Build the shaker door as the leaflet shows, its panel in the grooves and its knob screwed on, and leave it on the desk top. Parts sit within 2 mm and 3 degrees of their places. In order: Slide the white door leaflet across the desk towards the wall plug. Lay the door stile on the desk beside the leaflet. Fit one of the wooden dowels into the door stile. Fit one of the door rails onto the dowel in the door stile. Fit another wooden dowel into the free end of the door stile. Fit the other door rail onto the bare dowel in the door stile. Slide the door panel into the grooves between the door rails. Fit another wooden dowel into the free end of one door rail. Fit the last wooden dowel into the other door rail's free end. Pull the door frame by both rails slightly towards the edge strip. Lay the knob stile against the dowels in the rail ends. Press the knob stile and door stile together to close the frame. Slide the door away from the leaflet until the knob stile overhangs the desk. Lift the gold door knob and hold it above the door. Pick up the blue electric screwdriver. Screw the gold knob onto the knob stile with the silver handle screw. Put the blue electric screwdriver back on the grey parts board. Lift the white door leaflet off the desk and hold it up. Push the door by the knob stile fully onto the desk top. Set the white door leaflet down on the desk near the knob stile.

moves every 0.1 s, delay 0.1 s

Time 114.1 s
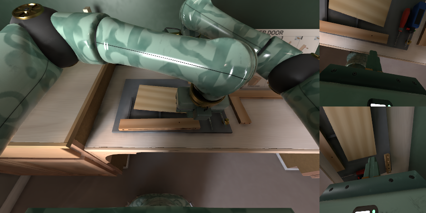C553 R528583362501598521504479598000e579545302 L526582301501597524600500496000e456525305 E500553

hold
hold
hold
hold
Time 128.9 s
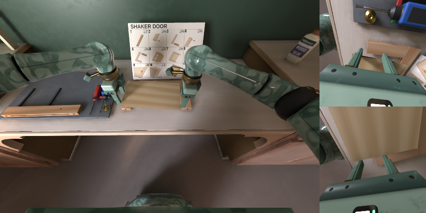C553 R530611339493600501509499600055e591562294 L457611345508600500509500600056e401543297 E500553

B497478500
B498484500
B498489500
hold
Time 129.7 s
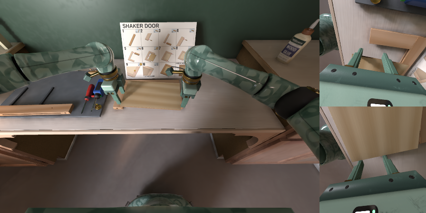C553 R530611339493600501509499600055e591562294 L457611345508600500509500600056e401543297 E500553

R489499490 L509500489
R487500483500498504500 L507501481
R487501479 L506502475500500497500
R487501478499498504500 L507502475
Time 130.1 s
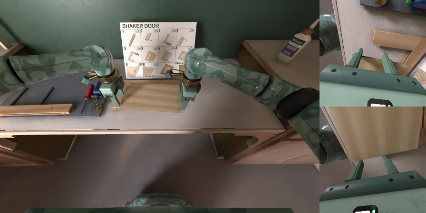C553 R529612335493600501509499600055e592562294 L456611341508600500508499600056e399543295 E500553

R488502479499498504500 L507502476499500496500
R487501479 L507502476499500496500
R487501479500498503500 L507502476
R487501479500497503500 L507502475500500497500
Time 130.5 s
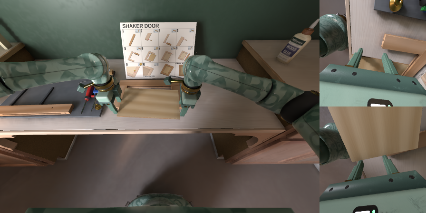C553 R528613328493600501507500600055e595563292 L455613332508600500506500600056e393544292 E500553

R487501479 L507503475
R487502478 L507503475499500496500
R487502478499498504500 L507502476499500496500
R487501479 L507502476
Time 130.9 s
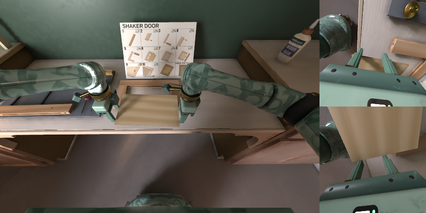C553 R526615320493600501505499600055e596564291 L453615323507600500505499600056e389544288 E500553

R487501479500498504500 L507502476499500496500
R487501478500498504500 L507502476
R487502479500498504500 L507503476500500496500
R487503480 L507504478
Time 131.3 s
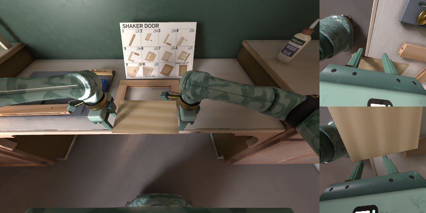C553 R525616313493600501504499600055e597565290 L452616315508600500503499600056e384545284 E500553

R488505485499498504500 L508506483499500496500
R489508489e498514495 L508509488
R490511494 L509512493
R490513496 L510513497500501497500
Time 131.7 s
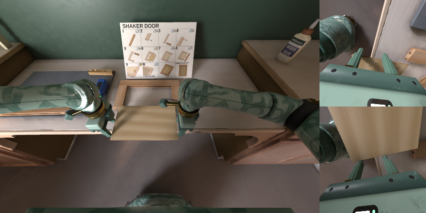C553 R523620308493600500502500600055e597568289 L451620309508600500502500600056e382547281 E500553

R491514498 L510514498
R491513499 L510514499
R490510501 L510511502
R490506503 L510507504
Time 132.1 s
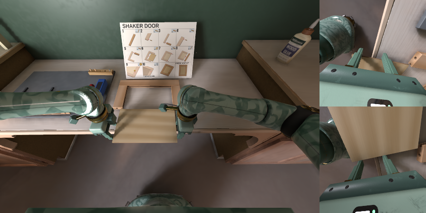C553 R524626308493600500502500600055e596572287 L450626309507600500502500600056e383550281 E500553

R490502502 L510503502
L510500500
hold
hold
R492496501500498505500 L512496500
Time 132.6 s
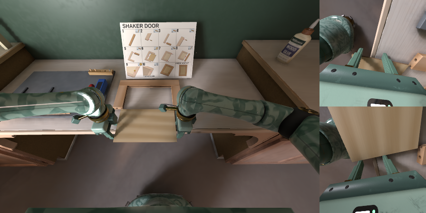C553 R523628310493600500502500600055e596574287 L450628311507600500502500600056e384551282 E500553

R493495504 L513495502500500496500
R493496505500498504500 L513496503
R491498503 L511499503
R490500502 L510500503
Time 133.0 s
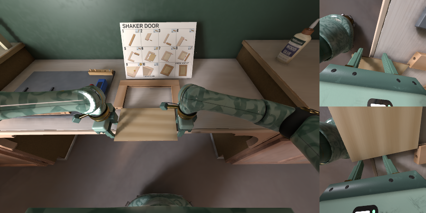C553 R524627312493600500501500600055e596573286 L451628312508600500501500600056e384551283 E500553

R490500503 L510501504
R490499503 L510500504
R490499504 L510499505
R490498505 L510498506
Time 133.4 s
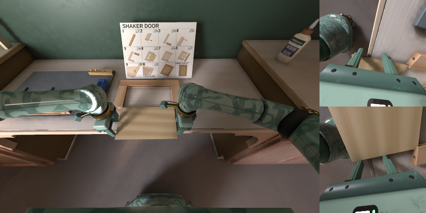C553 R524628314493600500501500600055e595573287 L451628314508600501501499600056e385552283 E500553

R490497505 L510497506
L510496504
hold
R491497498
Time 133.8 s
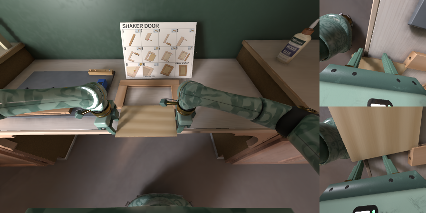C553 R524628316493600500501500600055e595573287 L451628316508600500501500600056e386551284 E500553

hold
hold
R490497505 L510498506
R490497512 L510498513
R490497515 L510497516
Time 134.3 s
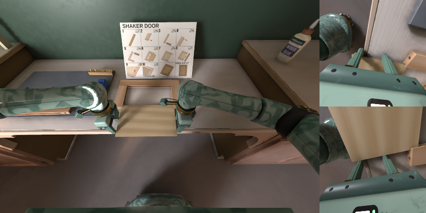C553 R524628317493600500501500600055e594573288 L451628318508600500501500600056e386551285 E500553

R490498515 L510497516
R490497515 L510497516
R490497516 L510498517
R490497516 L510497517
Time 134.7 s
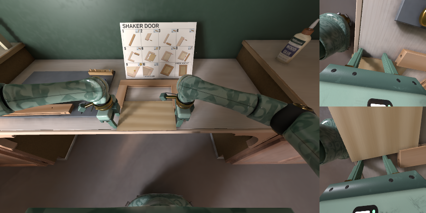C553 R524628325493600500501500600055e592572289 L451628325508600500501500600056e389552287 E500553

R490497514 L510497515
R490497508 L510497509
hold
hold
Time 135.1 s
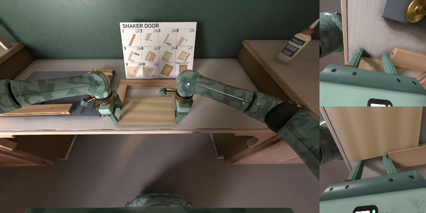C553 R525628331493600500501500600055e589572291 L451628331508600500501500600056e392552289 E500553

hold
R500499496 L501498497e496497497
R509500495 L494499495
R510500496 L492500496
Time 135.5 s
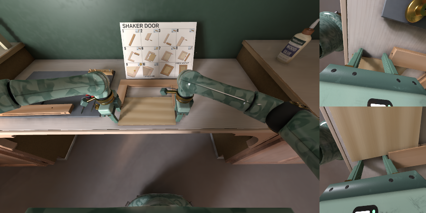C553 R525628330491600500500500600055e590572290 L451628330509600500501500600056e391552289 E500553

R506497498 L495498497
R501486500 L499486499
R500473501 L501473499
R496470506502500501500 L506470496
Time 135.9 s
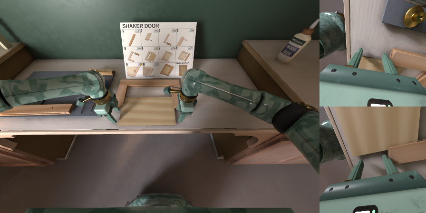C553 R527625330490599500500500600055e593571289 L449625329511599500502500600056e389550287 E500553

R489475515504500502500 L515477491
R478486531507500503500 L530489483500500501500
R469494544510500505500 L543499476
R465499551512499506500 L551504471500500501500
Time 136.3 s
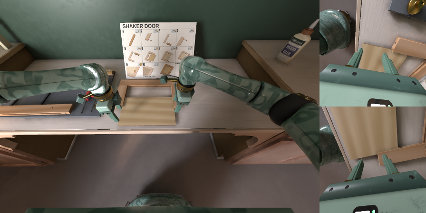C553 R521616339487599507500493600055e590567293 L458617325510600501502499600056e390546289 E500553

R464500552513499506460 L552504470500500501460
R464499553513500506460 L552504470500500501460
R463499553514500506460 L551504471500500501460
R463499552514500506484 L551505471499501501480
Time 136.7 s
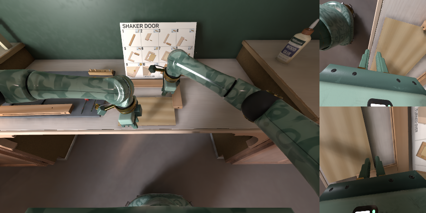C553 R505616364478594525501474597001e568568298 L482619310508600501502499600011e408547300 E500553

R466499548513500506500 L548504472
R479498531509500504500 L531502481500500500500
R492498513
hold
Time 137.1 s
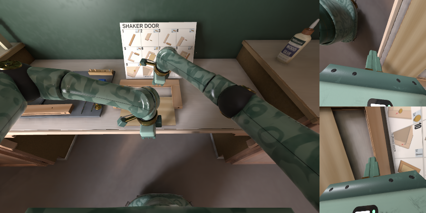C553 R496616377473590535502464593000e555565299 L495621302507600500502500600000e420548304 E500553

hold
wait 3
L500500500
hold
hold
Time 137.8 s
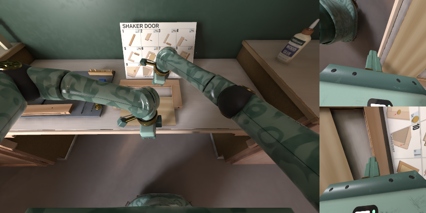C553 R496616377473589536502463593000e554565299 L495621303507600500502500600000e420548304 E500553

hold
B501501500
B505503501
B510505502
L499500501 B514508503
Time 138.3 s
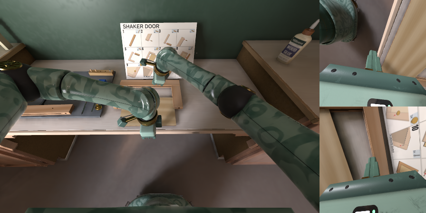C553 R496616378473589537502462593000e555565299 L494621303507600500502499600000e420548304 E500553

B517509503
B516509502
B514507502
B509505502
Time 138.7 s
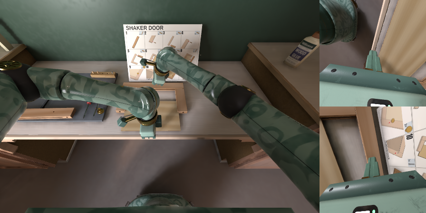C553 R496616377473589536502463593000e555565298 L494621303507600500502500600000e421548303 E500553

hold
hold
hold
hold
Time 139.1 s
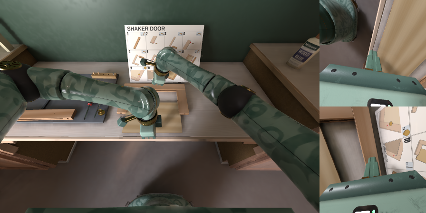C553 R496616378473589536502463593000e554565300 L494621303507600500502500600000e420548304 E500553

hold
hold
hold
R499507502 L498507499
R499515504500501500500 L496514498500501500500
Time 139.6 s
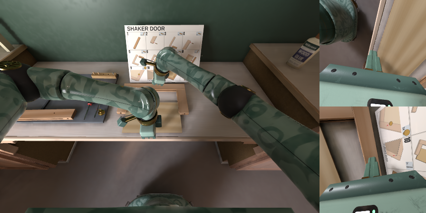C553 R496616377473589536502463593000e554565300 L494621303507600500502500600000e420548304 E500553

R498518504 L494518498
R499515503500501500500 L495516498500501500500
R499513501 L497510500
R500510500501501500500 L499504502
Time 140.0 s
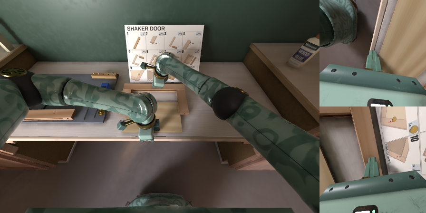C553 R496622379473589536503463593000e550566299 L493627302507600500503500600000e419553303 E500553

R500509500 L500501504
L500501506
L500500512
L500499517
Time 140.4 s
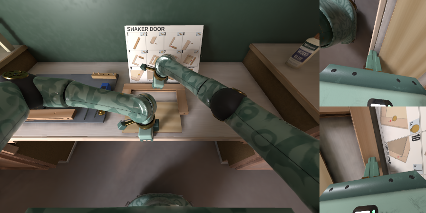C553 R495623380473589538504462592000e549566299 L492629304507600500503500600000e419554303 E500553

L500498520
L500499522
R500509499 L500499524
L500500525
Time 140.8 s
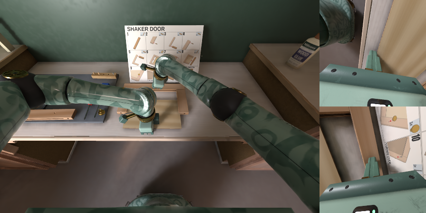C553 R496623380474589538504462592000e549566299 L492628311507600500503500600000e419554304 E500553

L500500526
L500500525
L500500526
L500500524
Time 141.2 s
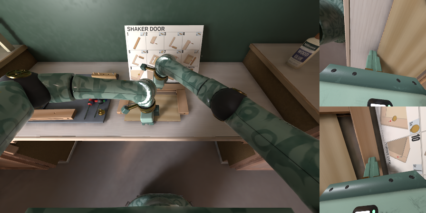C553 R496623380474589538504461592000e549566299 L493628322507600500503500600000e422554304 E500553

L500500519
L500500512
L500500508500500500500
L500500508
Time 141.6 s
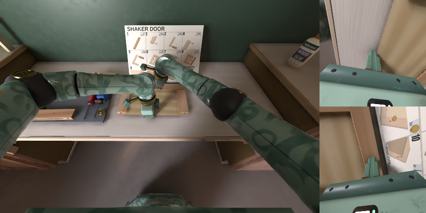C553 R496623380474589538504461592000e549566299 L493628329507600500503500600000e424554305 E500553

L500500509
L500500509
hold
hold
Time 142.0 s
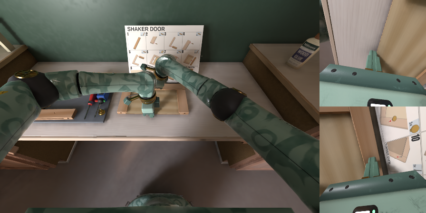C553 R496623380474588539504461592000e549566299 L493628330507600499504501600000e425555305 E500553

hold
R500508498
R500507497
R500507492
R500507487
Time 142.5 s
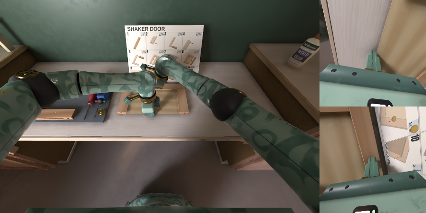C553 R496623380474588539504460592000e549566299 L493628330507600498504502600000e425554305 E500553

R500507488 L499500502
R500507492 L499500497
L499500496
L500500497
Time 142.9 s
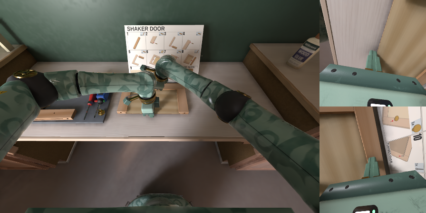C553 R496623377473588539504460592000e553568298 L493628330507600499503500600000e424554304 E500553

hold
hold
hold
R500494497 L500493495
R500481497 L500484492
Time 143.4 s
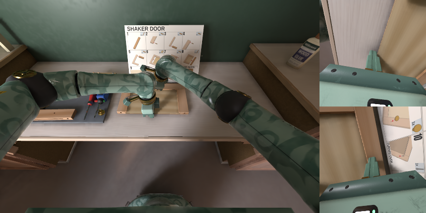C553 R496623377473588539504461592000e553568298 L493628329507600500503500600000e424554304 E500553

R500469500 L499473495501499499500
R501469500 L498467502501496499518
R500480500 L494472518502490496500
R500493500 L491482532504483493500
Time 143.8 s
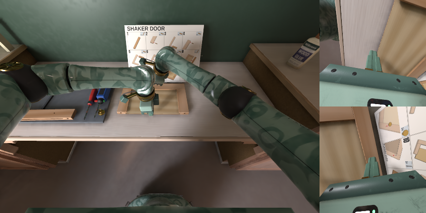C553 R496613377474589538504462592000e555565300 L493618328508600501501499600009e421548305 E500553

L486491543506477490500
L484494549508473489500
L483496552508472489500
L483496553508472489500
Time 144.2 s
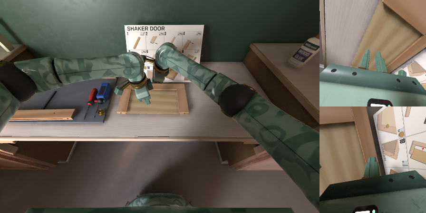C553 R496612377474589537504462593000e555564300 L488613344518598512471494595018e415547303 E500553

L483496553508471488500
L482496553509471488500
L482495553509472489500
L482495553509472489500e509503503
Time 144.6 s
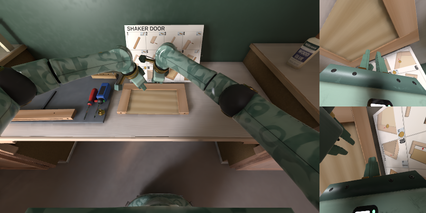C553 R496612377474589537504462593000e555564300 L481611369525591534430493571018e415551302 E500553

L481496553509471489500
L482496549508473489500
L488497531505483493500
hold
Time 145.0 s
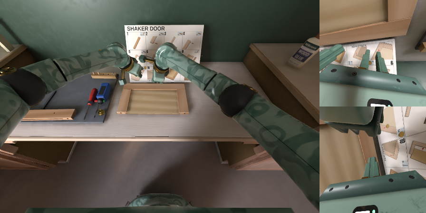C553 R496612377474589537504462593000e555564300 L474610388523584550410499543018e419552303 E500553

L500499501
L501500500501500500500
hold
hold
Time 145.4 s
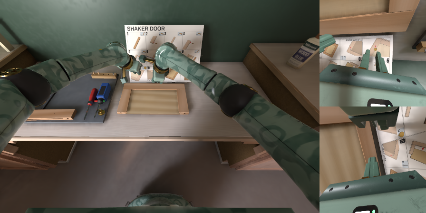C553 R496612377474589537504462593000e555564300 L473609392522582553407500537018e421553304 E500553

L500499499
R500499499
B500503500
B502511500
B504524500
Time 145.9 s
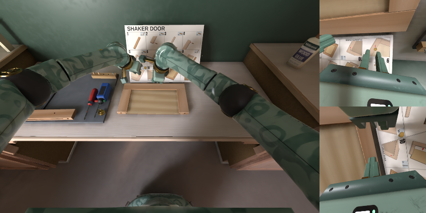C553 R496612377474589537504462593000e555564300 L473609392521582553407500537018e420553304 E500553

B506537500
B507548500
B508556500
B509562500
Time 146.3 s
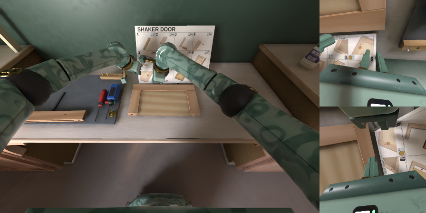C553 R496612377473589537504462593000e558564299 L473609392521582553407500537018e423553303 E500553

B510565500
B510566500
B510563500
B509558500
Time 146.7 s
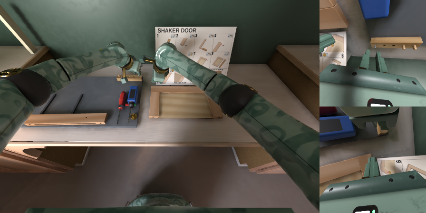C553 R496612377474589537504462593000e559564299 L473610392522582553407500537018e424553303 E500553

B508550500
B506540500
B504527500
B502514500
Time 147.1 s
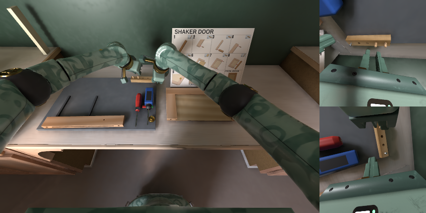C553 R496612377474589537504462593000e558564299 L473610392522582553407500538018e423553303 E500553

hold
hold
hold
hold
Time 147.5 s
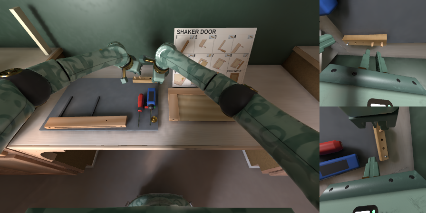C553 R496612377474589537504462593000e555564300 L473609392522582553407500537018e420553304 E500553

hold
hold
L501501500
L503510501
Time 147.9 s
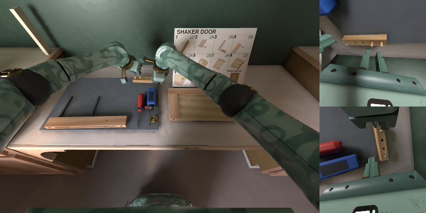C553 R496612377474589537504462593000e555564300 L473610392522582553407500537018e421553304 E500553

L506519502
L505523502
L502519501
L500511499
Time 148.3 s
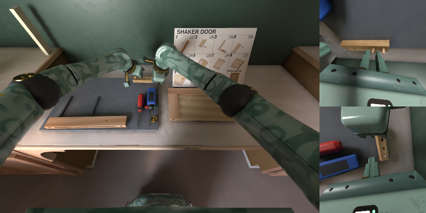C553 R496612377474589537504462593000e555564300 L475617392521582553407500537018e424556304 E500553

hold
hold
hold
L500502499500501500482
